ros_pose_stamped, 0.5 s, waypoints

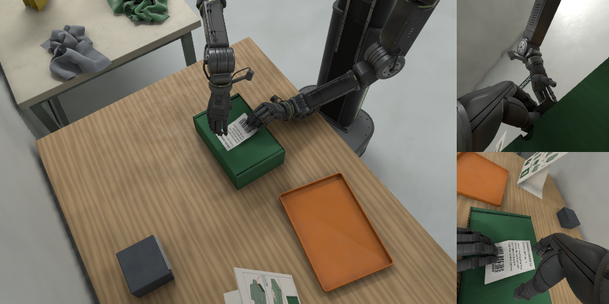R 583 -29 917, -20 -8 -98, 84 50 -22, 70, tips 12 -2 105, 18 80 106, 3 81 105, -10 81 102, -23 81 90. L 531 15 887, 95 -21 -21, -21 5 -98, 0, tips 13 -35 104, 18 -44 105, 4 -45 106, -10 -40 101, -23 -40 92. Base. Camera 1013 463 1872, -32 -38 -87, -69 72 -6
right_pose: {position: {x: 0.5832, y: -0.0292, z: 0.9172}, orientation: {x: -0.495, y: -0.862, z: 0.086, w: 0.069}}
right_gripper: {position: 0.0701}
right_thumb: {thumb_x: 0.0123, thumb_y: -0.0022, thumb_z: 0.1047}
right_index: {index_x: 0.0176, index_y: 0.0805, index_z: 0.1057}
right_middle: {middle_x: 0.0030, middle_y: 0.0805, middle_z: 0.1054}
right_ring: {ring_x: -0.0104, ring_y: 0.0809, ring_z: 0.1023}
right_little: {little_x: -0.0230, little_y: 0.0805, little_z: 0.0896}
left_pose: {position: {x: 0.5305, y: 0.0148, z: 0.8868}, orientation: {x: -0.488, y: 0.608, z: -0.488, w: 0.394}}
left_gripper: {position: 0.0000}
left_thumb: {thumb_x: 0.0131, thumb_y: -0.0355, thumb_z: 0.1038}
left_index: {index_x: 0.0179, index_y: -0.0435, index_z: 0.1052}
left_middle: {middle_x: 0.0036, middle_y: -0.0447, middle_z: 0.1057}
left_ring: {ring_x: -0.0097, ring_y: -0.0397, ring_z: 0.1012}
left_little: {little_x: -0.0230, little_y: -0.0401, little_z: 0.0919}
base: {forward: 0.0000, left: 0.0000, turn_left: 0.000}

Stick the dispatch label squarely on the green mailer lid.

right_pose: {position: {x: 0.5850, y: -0.0244, z: 0.9054}, orientation: {x: -0.495, y: -0.862, z: 0.083, w: 0.066}}
right_thumb: {thumb_x: 0.0124, thumb_y: -0.0021, thumb_z: 0.1047}
right_index: {index_x: 0.0175, index_y: 0.0806, index_z: 0.1057}
right_middle: {middle_x: 0.0031, middle_y: 0.0806, middle_z: 0.1054}
right_ring: {ring_x: -0.0103, ring_y: 0.0802, ring_z: 0.1022}
right_little: {little_x: -0.0232, little_y: 0.0819, little_z: 0.0894}
left_pose: {position: {x: 0.5305, y: 0.0144, z: 0.8868}, orientation: {x: -0.487, y: 0.608, z: -0.487, w: 0.394}}
left_thumb: {thumb_x: 0.0150, thumb_y: -0.0465, thumb_z: 0.0997}
left_index: {index_x: 0.0169, index_y: -0.0348, index_z: 0.1013}
left_middle: {middle_x: 0.0040, middle_y: -0.0408, middle_z: 0.1036}
left_ring: {ring_x: -0.0101, ring_y: -0.0392, ring_z: 0.1010}
left_little: {little_x: -0.0230, little_y: -0.0409, little_z: 0.0918}
base: {forward: 0.0001, left: 0.0001, turn_left: 0.000}
